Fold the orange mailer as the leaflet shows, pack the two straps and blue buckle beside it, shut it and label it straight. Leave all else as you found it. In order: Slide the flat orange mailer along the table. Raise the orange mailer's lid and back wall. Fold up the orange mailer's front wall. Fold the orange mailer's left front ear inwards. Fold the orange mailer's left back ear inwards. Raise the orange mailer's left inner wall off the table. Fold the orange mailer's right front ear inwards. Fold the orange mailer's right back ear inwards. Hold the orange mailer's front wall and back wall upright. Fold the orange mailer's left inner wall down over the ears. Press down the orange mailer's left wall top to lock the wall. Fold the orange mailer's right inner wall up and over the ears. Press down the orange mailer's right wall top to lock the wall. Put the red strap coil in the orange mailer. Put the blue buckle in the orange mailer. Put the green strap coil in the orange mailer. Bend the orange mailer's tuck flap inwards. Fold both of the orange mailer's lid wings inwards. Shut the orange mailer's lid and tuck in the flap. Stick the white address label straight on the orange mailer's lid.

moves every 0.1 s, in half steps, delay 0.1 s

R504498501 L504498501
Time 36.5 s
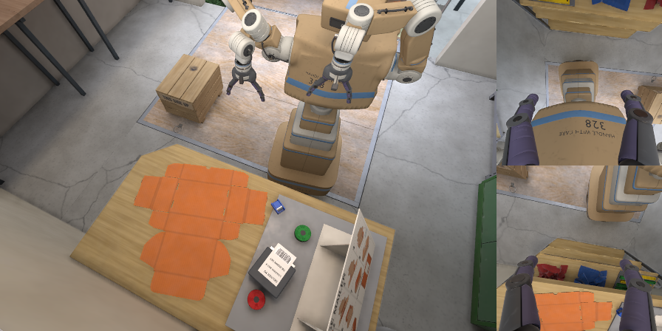C564 R491697427500600500596500473126t500426646i500574647e484628483 L570683411500600500404500527126t500575646i500426647e627624437

R503494503 L503494503
R501482502e501488498 L503484503e504486501
R501470502e499472498 L503470503e506468502
R504458501e499462498 L504458501e506458502
R504450501e503458497 L503452503e503458505
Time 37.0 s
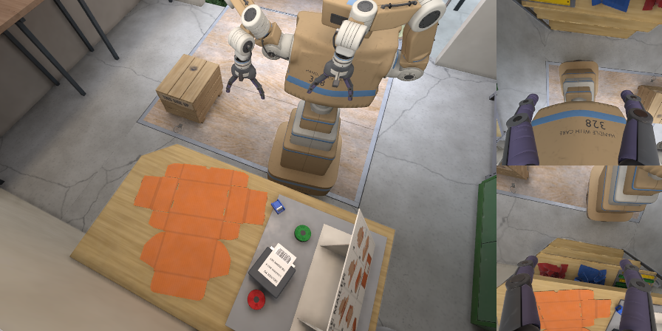C564 R491691428500600500596500473126t500426646i500574647e484623484 L570677411500600500404500527126t500575646i500426647e628618438

R504448501e507458498 L504450501e500460506
R503452503e502460499 L502452501e499460504
R501458502e499462498 L502458501e498462499
R502458501e499460498 L501458502e498460499
R502454501e501458496 L503456503e499458502
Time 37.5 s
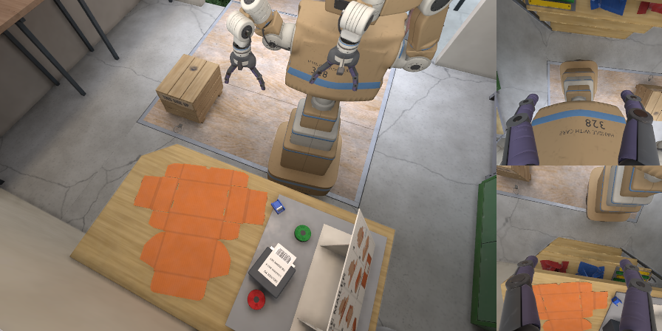C564 R491679428500600500596500473126t500426646i500574647e485611483 L569665411500600500404500527126t500575646i500426647e629607440

R504454501e499460498 L506456502e500460500
R504458501e499462498 L504458501e500460500
R504458501e499460498 L502458501e498460499
R504458501e499460498 L504458501e498460499
R502458501e497462497 L504458501e498460499
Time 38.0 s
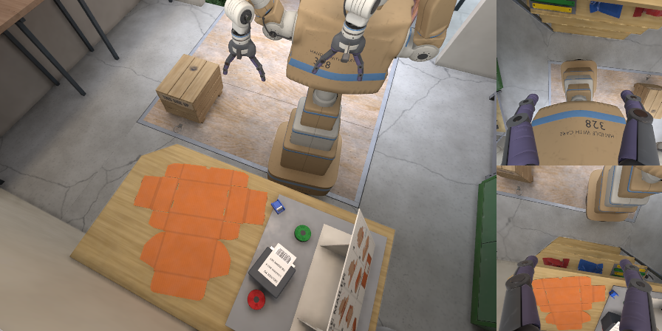C564 R491668427500600500596500473126t500426646i500574647e485600483 L570653411500600500404500527126t500575646i500426647e629595440

R501458502e497462497 L504458501e500460500
R503462503e497464497 L501464502e501460498
R504472501e493468496 L503474503e499464496
R504486501e493484496 L504488501e499480496
hold
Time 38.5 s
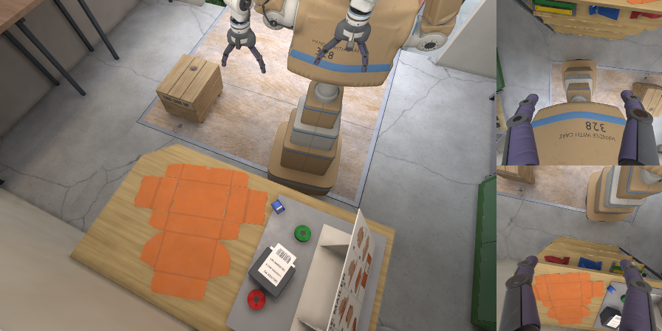C564 R491660427500600500596500473126t500426646i500574647e483591483 L570646411500600500404500527126t500575646i500426647e630586440

hold
hold
hold
L513500491498490501500
L526504474497476503500
L543512452496458505500
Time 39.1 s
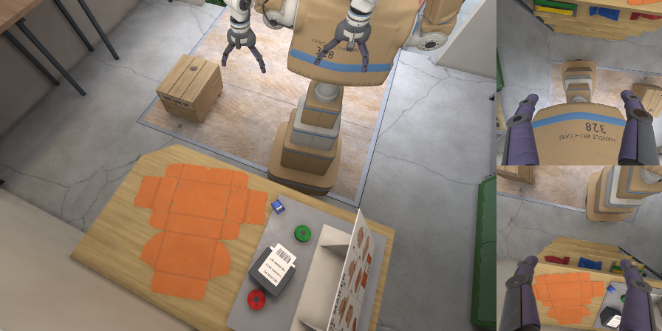C564 R491660428500600500596500473126t500426646i500574647e484591483 L572647408499600499402499519126t500575646i500426647e632585439

L556518434495444505500
L565522423494434507500e534502453
L568524419493430509500e539510434
L569526417493428509500e541516426
L571524418493428509500e543522427
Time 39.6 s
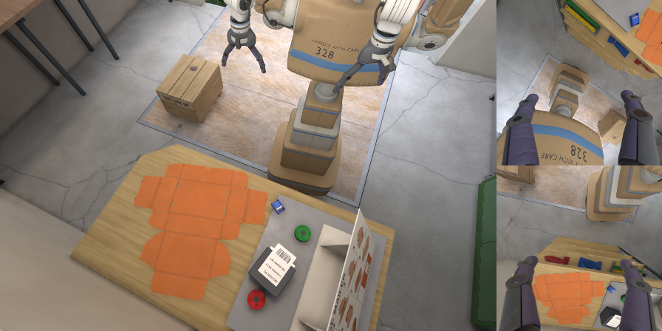C564 R491660427500600500596500473126t500426646i500574647e483591483 L586653389494600494407493465126t500575646i500426647e644586424

L571524418495428509500
L571526418495428511500
L568524419496428513500
L568524419496430515500
L568524419498430516500
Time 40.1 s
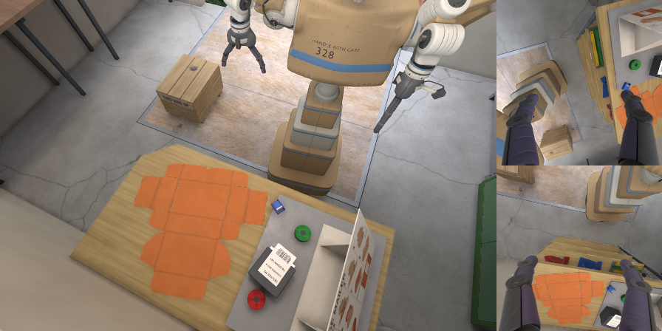C564 R491660427500600500596500473126t500426646i500574647e483591483 L607661363490598485457482411126t500575646i500426647e659593410

L569526415500428516500
L569524417499430518500
L568524419499430518500
L568524419500430521500
L566524419500432521500
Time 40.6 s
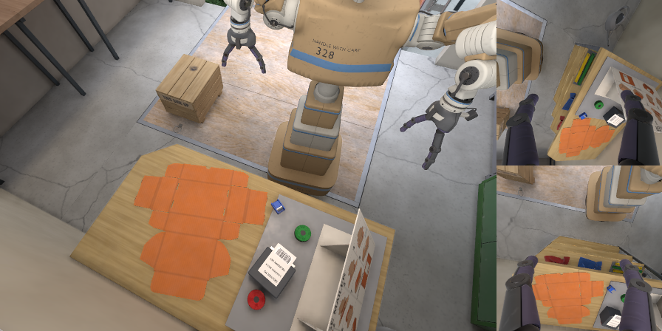C564 R491660427500600500596500473126t500426646i500574647e483591483 L624668342486597478520481404126t500575646i500426647e670603400

R501498502 L563522422500436521500
L559520429500440521500
L543514450500456515500
L528508468499472510500
L512502487
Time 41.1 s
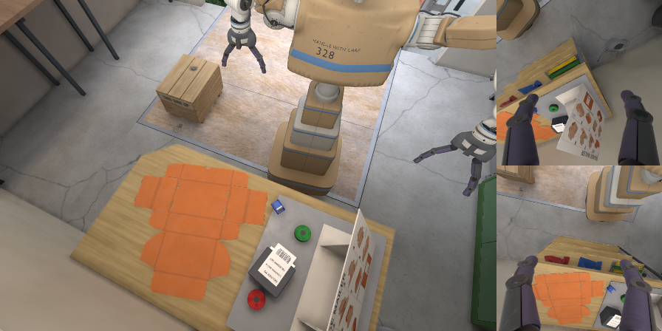C564 R491660427500600500596500473126t500426646i500574647e483591483 L639674323482594472568491427126t500575646i500426647e674612394

hold
L499496504500500500500
hold
hold
hold
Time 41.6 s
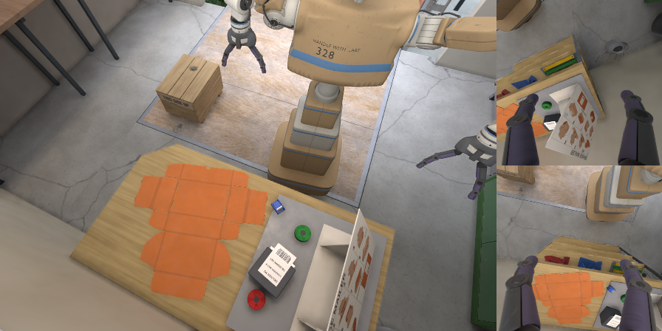C564 R491660427500600500596500473126t500426646i500574647e483591483 L639674322482594471570492429126t500575646i500426647e674612394

hold
L501496504
L500494506
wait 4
R496496505498502499500
R487494509496506499500
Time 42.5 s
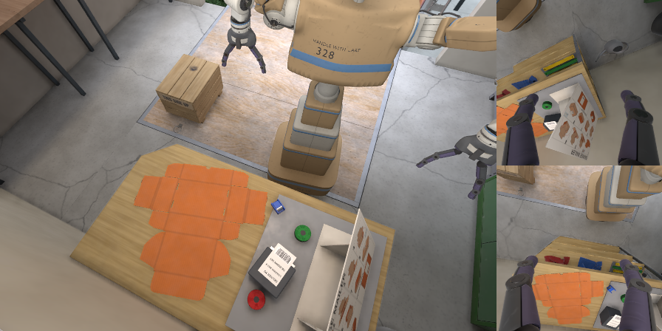C564 R491660427500600500596500473126t500426646i500574647e483592484 L639674322482594471570492429126t500575646i500426647e674612394

R477494514495510496500e490504520
R469494521493514494500e487506532
R463496527490518493500e482512543
R458498530488520490500e478520550
R455502535487522488500e474526555
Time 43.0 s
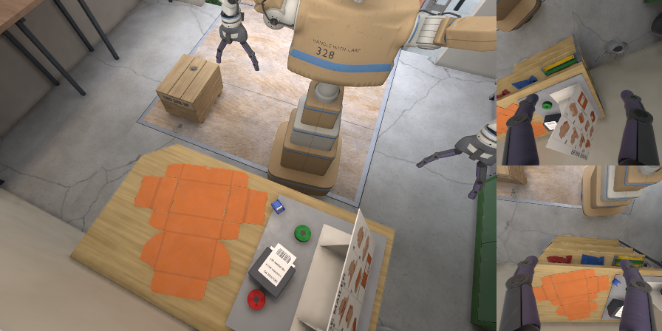C564 R482659433506599491591491459126t500426646i500574647e478595495 L639674322482594471570492429126t500575646i500426647e674612394

R454508537486524484500e470534562
R460518539485522479500e466544563
R469528537486520477500e464558561
R479538531487518473500e462568554
R490548522486514469500e460578547
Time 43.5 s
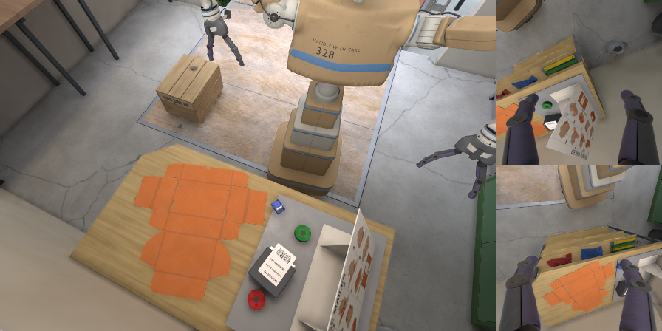C564 R473664441521595476578469446126t500426646i500574647e468610513 L639674323482594471570492429126t500575646i500426647e674612394

R507554510486510467500e459586534
R526558497487502465500e460594518
R542558485489496464500e461596499
R559552473491488466500e462594481
R578546466492480469500e463590461
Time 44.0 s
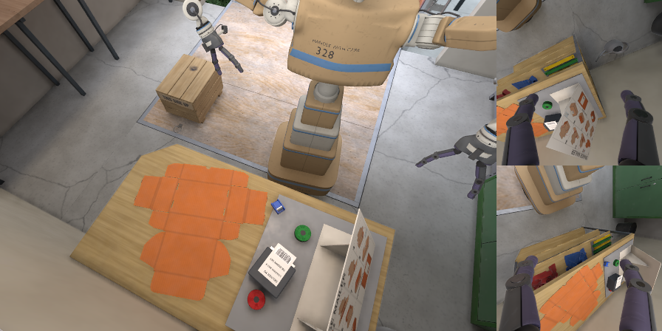C564 R481681438554577465559436451126t500426646i500574647e457636517 L639674323482594471570492429126t500575646i500426647e674612394

R590538461495476474500e467580441
R596532460495472480500e473566426
R594524462497470489500e479552417
R585522463501472498500e486532407
R570524465501476511500e493506407
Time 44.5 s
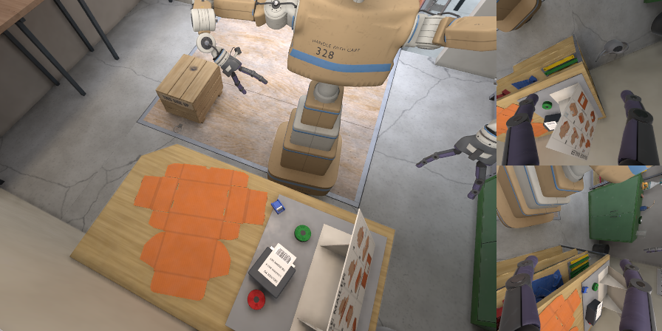C564 R504689429572566478558426467126t500426646i500574647e451652497 L639674322482594471570491429126t500575646i500426647e674612394

R551526466502482521500e497490408
R530526467502490530500e505478416
R512524466501494535500e511466422
R495520467499496539500e515456430
R482516468496498543500e519448439
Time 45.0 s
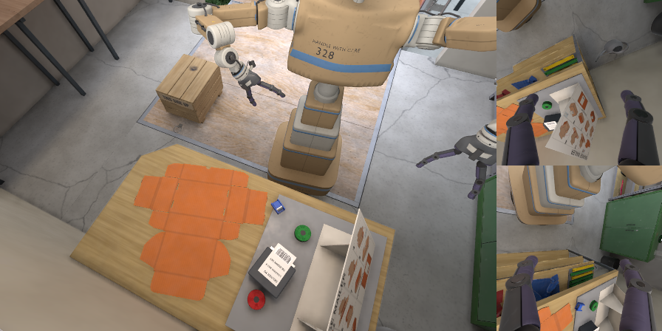C564 R512698419556582489578443474126t500426646i500574647e453645475 L639674322482594471570491429126t500575646i500426647e674612394

R473508472494502544500e522444452
R465502476495502542500e524444459
R461494477493502540500e524448467
R462490479492504535500e524452473 Le494496500
R463488484493504531500e522456479
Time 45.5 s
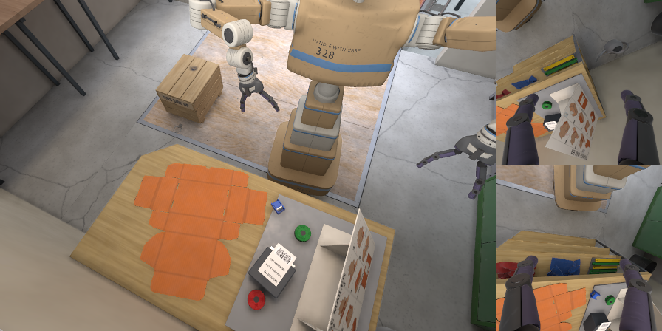C564 R501699410518597483594478475126t500426646i500574647e459630466 L639674322482594471570492429126t500575646i500426647e674611394

R468486489495504526500e519464484
R475486491495504519500e516474488
R483488495496502513500e510482493
R492494500
R498496501499500502500
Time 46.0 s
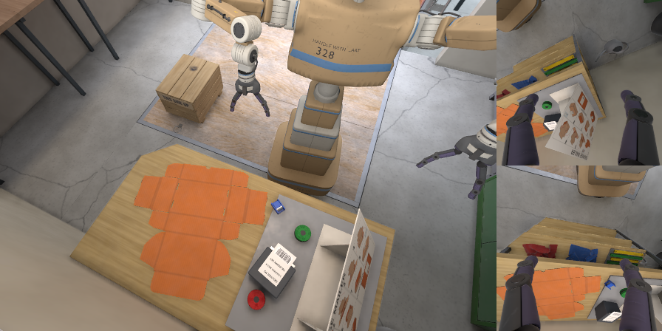C564 R494697407502598479596492473126t500426646i500574647e462624464 L639674322482594471570492429126t500575646i500426647e674611394

hold
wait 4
R503496503
R503496505
hold
hold
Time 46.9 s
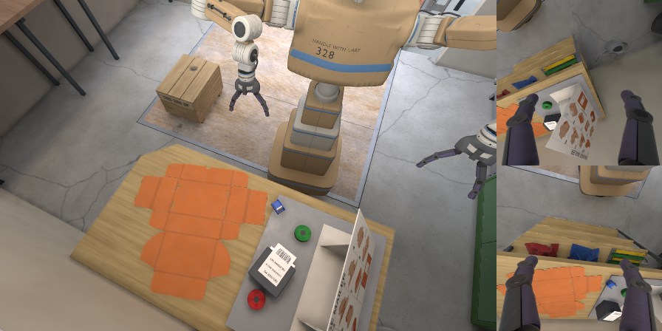C564 R494697408502598479596493473126t500426646i500574647e462624464 L639674322482594471570492429126t500575646i500426647e674611394

L495512511500494500500
L486532521499486502500
L474556534498476501500
L462576546497468503500
L457584550498466506500
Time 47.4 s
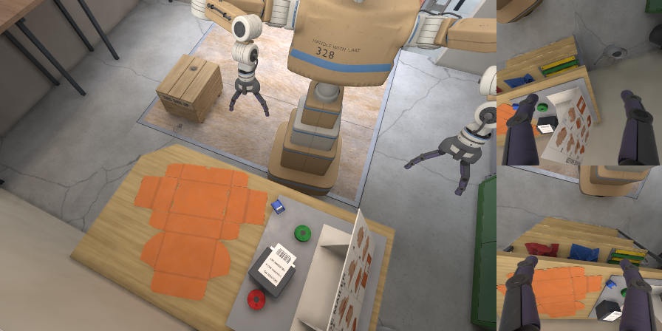C564 R494697408502598479596493473126t500426646i500574647e462624464 L632688330487593466583492445126t500575646i500426647e679616393

L459582551498466506500
L468560539498474506500e487520486
L480538526499484504500e486512490
L492518514499492502500
hold
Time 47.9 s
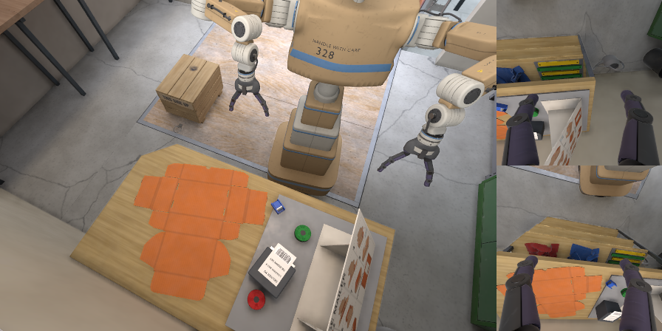C564 R494697408502598479596493473126t500426646i500574647e462624464 L626701337490592463592494460126t500575646i500426647e678621389

hold
hold
hold
hold
L504498501
hold
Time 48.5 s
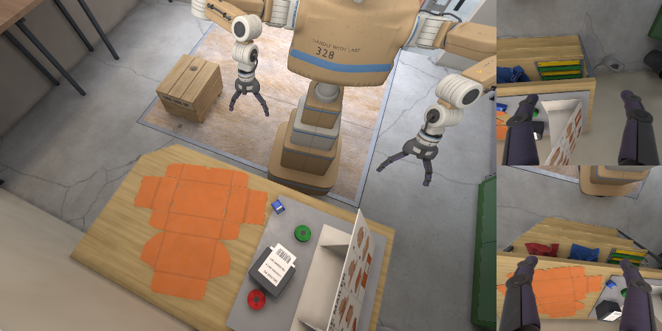C564 R494697408502598479596493473126t500426646i500574647e462624464 L626701337490592463592494460126t500575646i500426647e678621390

hold
hold
B501498500
B503492500
B507484500
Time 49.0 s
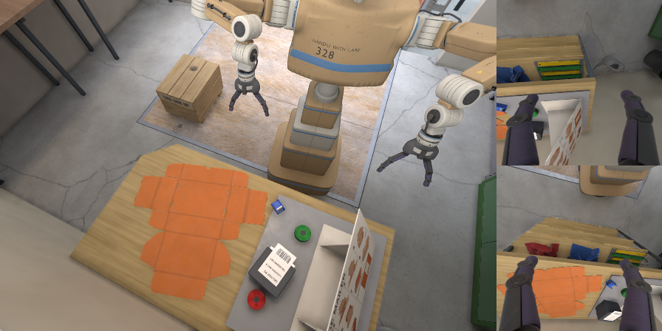C564 R493697407501598479596493473126t500426646i500574647e460624464 L626701337490592463592494460126t500575646i500426647e676622389

L495496503 B511476499
B515467499
B518460499
B520454499
B523448498
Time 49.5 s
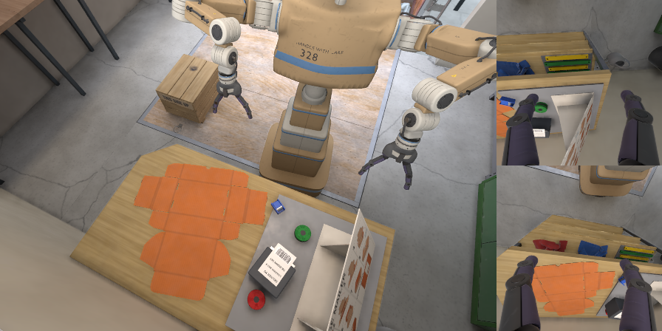C564 R469697404502598479596493473126t500426646i500574647e439624461 L601701333490592463591494460126t500575646i500426647e655621386

B525445498
B527440498
B527439498
B527438498
B527439498
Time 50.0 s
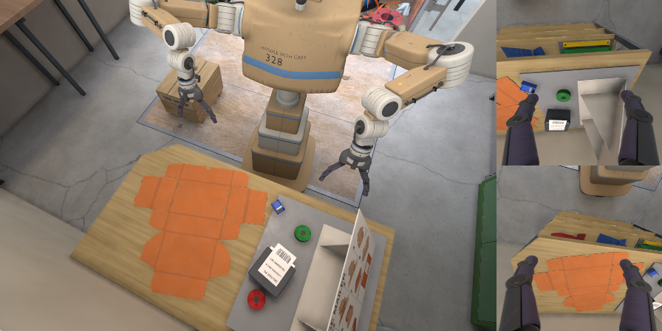C564 R436697400502598479596493472126t500426646i500574647e404624457 L567701328490592463591494459126t500575646i500426647e619621380

B527440498
B525444499
B523448499
B521453498
B519457498
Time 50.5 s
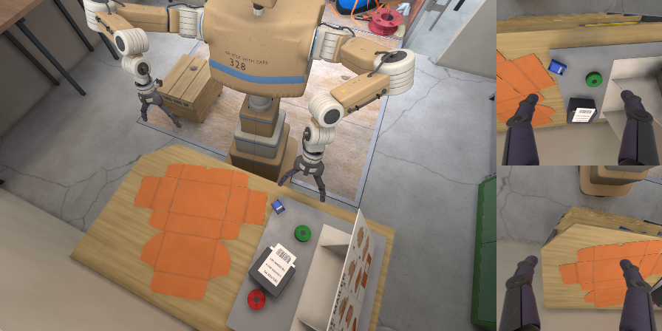C564 R400697397502598479596493472126t500426646i500574647e371624454 L531701323490592463591494459126t500575646i500426647e586621376

B515465499
B512472500
B508481500
L506498502 B505490499
hold
